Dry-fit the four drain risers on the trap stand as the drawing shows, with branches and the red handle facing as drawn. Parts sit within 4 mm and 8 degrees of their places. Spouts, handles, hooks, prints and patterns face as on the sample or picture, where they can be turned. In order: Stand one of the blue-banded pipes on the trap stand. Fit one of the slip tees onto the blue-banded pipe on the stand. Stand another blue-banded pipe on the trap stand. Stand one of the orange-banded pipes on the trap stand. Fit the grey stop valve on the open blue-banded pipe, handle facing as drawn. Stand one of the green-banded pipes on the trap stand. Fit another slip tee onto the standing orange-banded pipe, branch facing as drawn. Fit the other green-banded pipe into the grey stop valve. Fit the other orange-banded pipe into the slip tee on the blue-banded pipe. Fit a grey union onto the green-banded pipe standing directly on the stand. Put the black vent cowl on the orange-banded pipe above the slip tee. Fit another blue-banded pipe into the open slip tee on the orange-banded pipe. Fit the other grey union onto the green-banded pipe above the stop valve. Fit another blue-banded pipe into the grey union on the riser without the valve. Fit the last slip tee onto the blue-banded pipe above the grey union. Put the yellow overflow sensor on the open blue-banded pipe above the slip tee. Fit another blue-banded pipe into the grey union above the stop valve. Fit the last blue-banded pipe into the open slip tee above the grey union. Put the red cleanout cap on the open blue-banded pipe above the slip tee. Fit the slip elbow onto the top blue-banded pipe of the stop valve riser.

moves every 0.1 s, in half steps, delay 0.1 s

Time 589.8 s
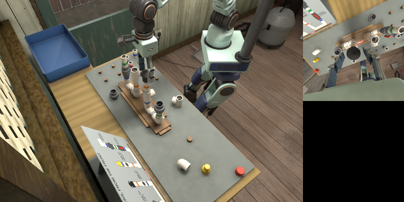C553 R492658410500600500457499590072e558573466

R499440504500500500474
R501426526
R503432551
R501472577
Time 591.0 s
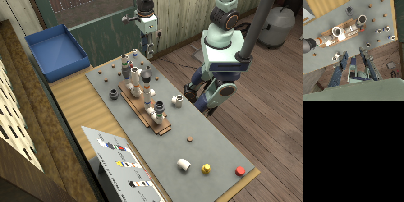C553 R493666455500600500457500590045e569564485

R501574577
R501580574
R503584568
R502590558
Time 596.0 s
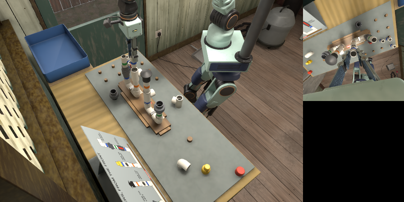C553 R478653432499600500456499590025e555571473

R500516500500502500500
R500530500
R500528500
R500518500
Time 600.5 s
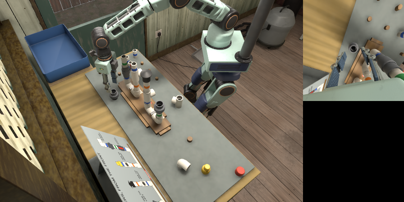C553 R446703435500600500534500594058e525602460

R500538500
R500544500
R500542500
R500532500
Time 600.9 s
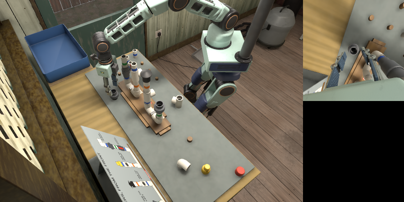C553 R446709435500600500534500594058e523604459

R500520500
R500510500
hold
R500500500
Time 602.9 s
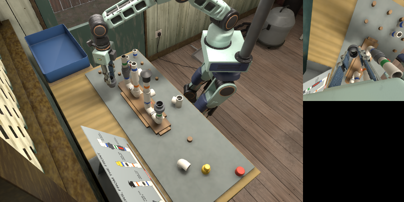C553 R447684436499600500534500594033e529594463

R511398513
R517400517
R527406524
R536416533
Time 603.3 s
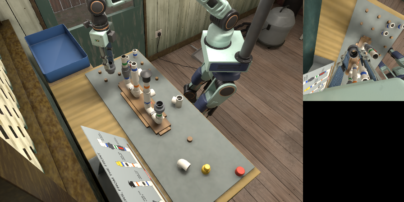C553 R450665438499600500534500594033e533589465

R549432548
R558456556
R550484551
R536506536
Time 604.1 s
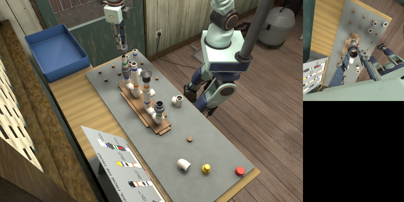C553 R465651453500600500534500594033e549574475

R500516500e501500491
R500528500
R501528498500498500500
R499518502
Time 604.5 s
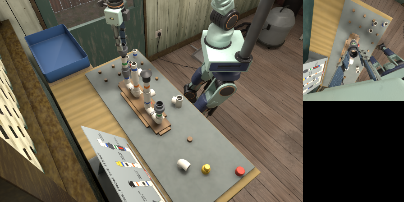C553 R464655452500600500534500594033e549574474

R500514500
R500514500
R500516500
R500520500
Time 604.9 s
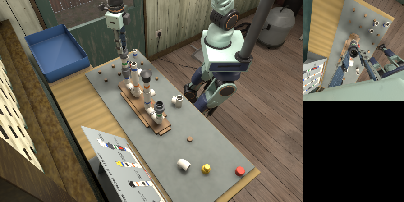C553 R464658453500600500533500594033e548574473

R500526500
R500530500
R500534500
R500538500
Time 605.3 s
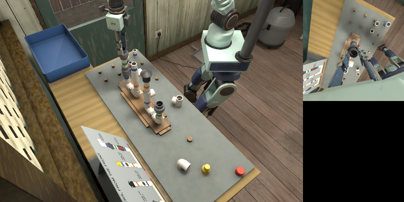C553 R464660453499600500533500594033e548574473

R500540500
R502538501
R502534501
hold
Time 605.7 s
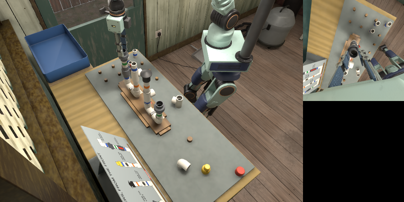C553 R464662453498600500533501594033e548574473

hold
R501518498
R501504498502500497525
R500502500
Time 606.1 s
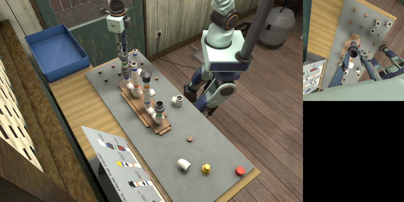C553 R465662453499600501533500594036e548575473

R500498500
hold
hold
hold
R500494500
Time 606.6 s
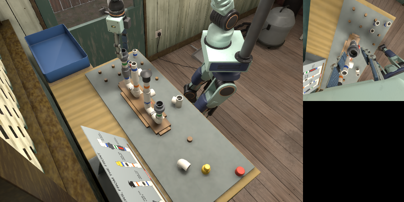C553 R465662453500600501533499594058e548575473

R499470504
R501448516500500500488
R504450550
R505468585
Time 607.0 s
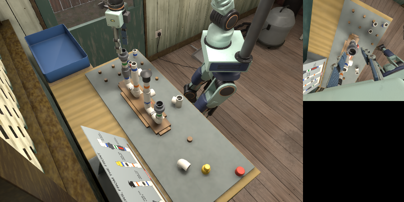C553 R465653457499600501533499594049e550573476

R506492605
R507512603
R505540590500500500500
R505568575
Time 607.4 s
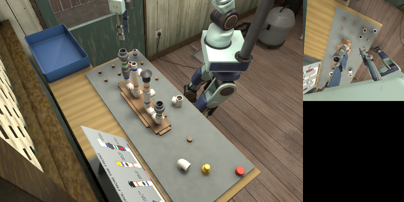C553 R466654476499600500533500594046e552570482

R503588554
R502600538
R501602526
R502604518
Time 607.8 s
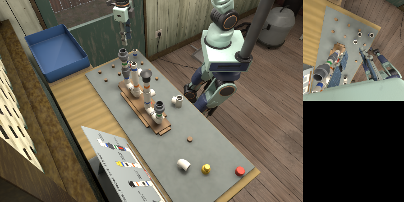C553 R467676488500600500533500594046e548572485

R501606513
R500604507
R500586503e465528487
R502564501
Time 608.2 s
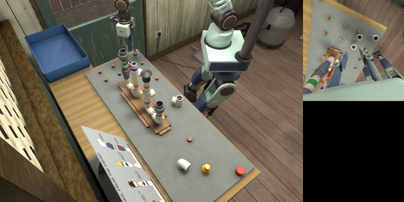C553 R467696490500600501533499594046e541577484

R500534500
hold
hold
hold
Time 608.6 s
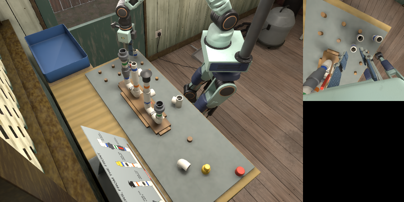C553 R467702490500600501533500594046e537580482

hold
R500520500
R500540500
R500548500
R500542500
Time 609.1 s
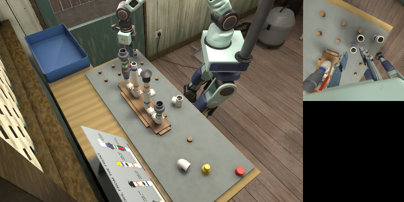C553 R467708490500600501533500594046e534583482

R502532501
R500522500
R500510500
hold
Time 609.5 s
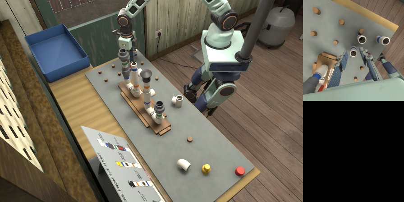C553 R467714490500600501533500594046e531585482

hold
R500500500500502500460
R500500500500502500460
R500500500500500500460
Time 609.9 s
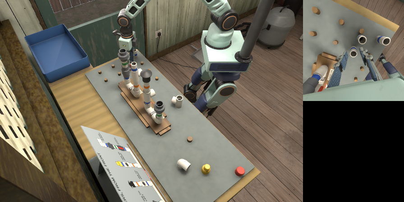C553 R467714490500600501534500594042e531585482

R500500500500500500463
hold
hold
hold
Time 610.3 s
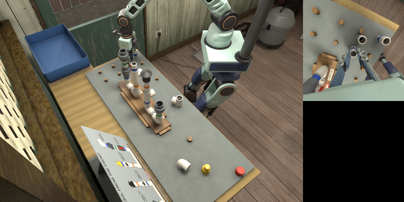C553 R467714490500600501534500594025e531585482

hold
R500470500
R502438497
R516418484
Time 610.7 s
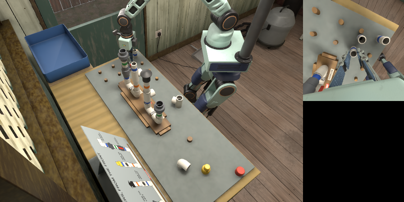C553 R467710490499600501534500594025e535582482

R531414468
R544418453
R551426446
R556434442
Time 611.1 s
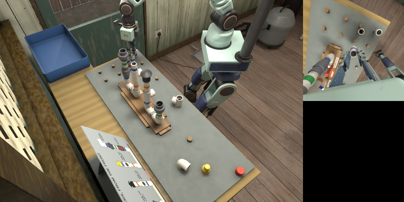C553 R473694484499600501534500594025e546574481

R561438438
R561444435
R561446433
R559446432
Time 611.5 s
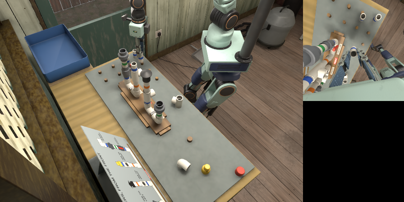C553 R487679469499600501534500594025e565566482

R556444429
R550444427
R543442423
R538444419
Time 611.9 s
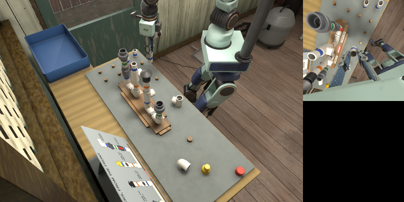C553 R498668455499600501534500594025e573563484

R532444417
R525444414
R517442411
R511444409
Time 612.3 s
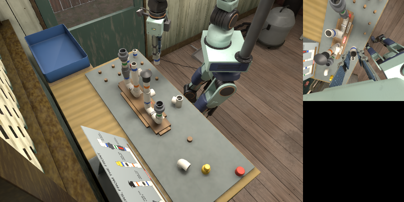C553 R505656437499600501534500594025e576563483

R505446410
R501450410
R499454406
R497466402
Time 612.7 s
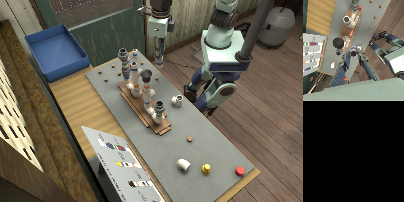C553 R506642415499600501534499594025e570566472

R497486402
R497526412
R496562426
R496586450
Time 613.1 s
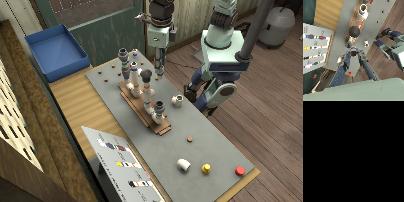C553 R505643395499600501534499594025e563574459

R498594472
R501586488
R500564497
R500534500
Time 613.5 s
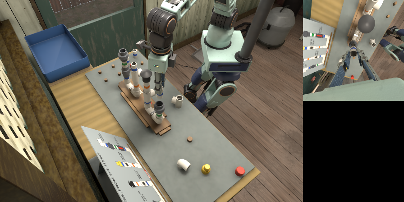C553 R505661389499600501534499594025e561576455

hold
R500500500
hold
R500502500
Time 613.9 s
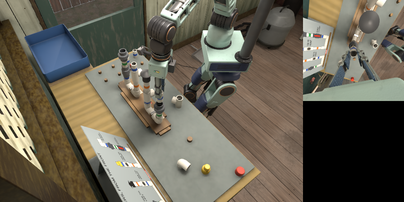C553 R505664389499600500534500594025e561576455

R499514502500498500500
R499528502
R499528502
R500518500
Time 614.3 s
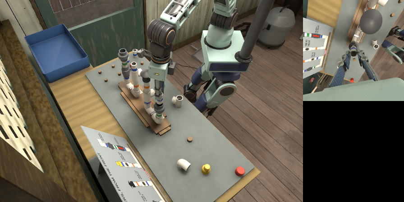C553 R505669390499600500533500594025e560577454

R500514500
R500516500
R500516500
R500520500
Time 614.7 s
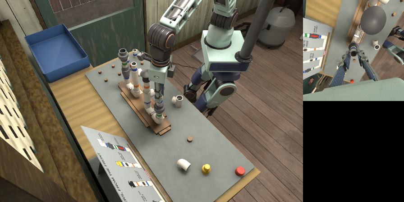C553 R505671390499600500533500594025e560577454

R500528500
R500528500
R502532501
R500536500
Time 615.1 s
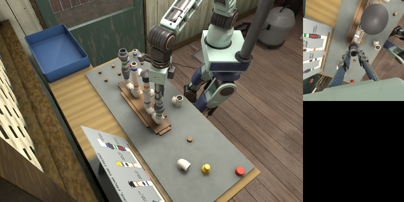C553 R505673390499600500533501594025e559578454

R500536500501500498500
R500534500
R502532501
hold
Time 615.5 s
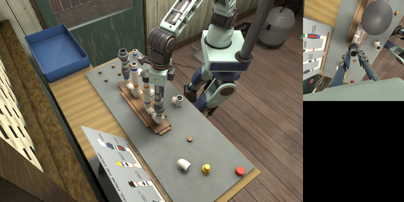C553 R505675390498600499533501594025e559578453

hold
hold
R500514500
R500504500501500498520
R502500501
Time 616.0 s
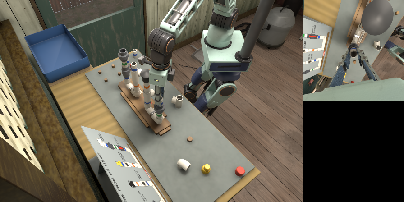C553 R505675389499600500533501594025e559578453

hold
hold
hold
hold
